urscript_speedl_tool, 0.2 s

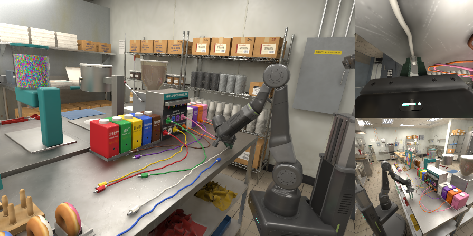R 348 452 1177, 45 73 51, -75 0 67, 16. Base. Camera 471, 2 25 97, 100 -7 0

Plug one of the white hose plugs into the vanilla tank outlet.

speedl(in_tool([-0.074, 0.011, -0.080, -0.05, 0.00, -0.05]), a=5)
rq_move(254)
set_base([0.000, 0.000, 0.00])
